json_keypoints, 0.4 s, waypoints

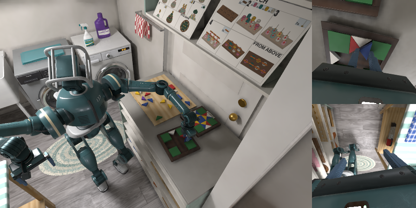R 307 -370 314, 0 0 -100, 0 -100 0, 110. L 562 389 50, 0 0 -100, 94 -35 0, 29. Base. Camera 912 -261 1099, -49 50 -72, 71 70 0
{"right": {"points": [307.0, -369.4, 433.6, 306.9, -304.5, 313.5, 307.0, -434.5, 313.7]}, "left": {"points": [561.5, 389.2, 169.7, 584.8, 380.7, 49.8, 539.0, 397.7, 49.7]}, "base": [0.0, 0.0, 0.000]}

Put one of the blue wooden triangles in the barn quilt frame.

{"right": {"points": [307.0, -369.3, 433.5, 306.9, -304.5, 313.4, 307.0, -434.5, 313.6]}, "left": {"points": [564.2, 389.8, 159.9, 585.6, 382.8, 39.8, 541.6, 398.7, 40.1]}, "base": [0.0, 0.0, -0.001]}
